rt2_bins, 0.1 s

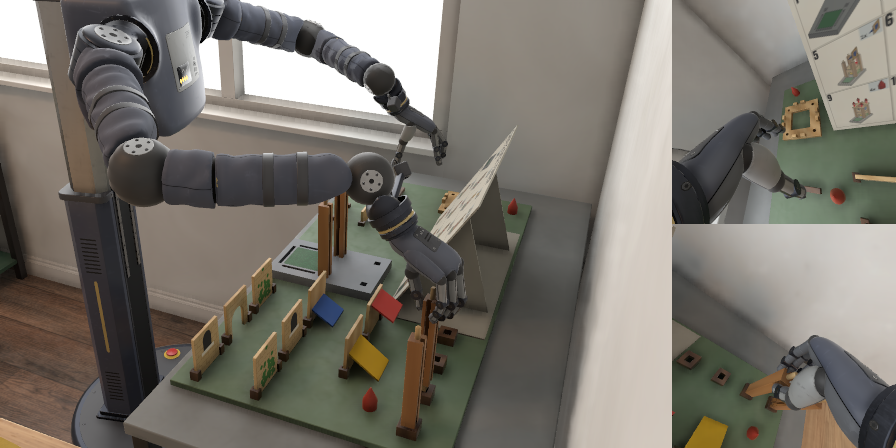R 660 -447 193, 0 0 -100, 97 -22 0, 17, tips 15 31 124, 20 63 125, 4 63 126, -13 57 122, -28 59 109. L 601 239 134, 0 -1 -100, -97 -26 0, 88, tips 15 5 125, 21 -97 127, 4 -99 125, -12 -100 122, -28 -100 105. Base. Camera 648 -1292 784, -14 87 -48, 99 17 2

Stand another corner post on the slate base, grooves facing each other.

0 127 134 139 128 128 121 249 128 128 128 128 128 128 128 128 128 128 128 128 128 128 128 128 128 128 128 128 128 20 128 128 128 128 128 128 128 128 128 128 128 128 128 128 128 128 128 128
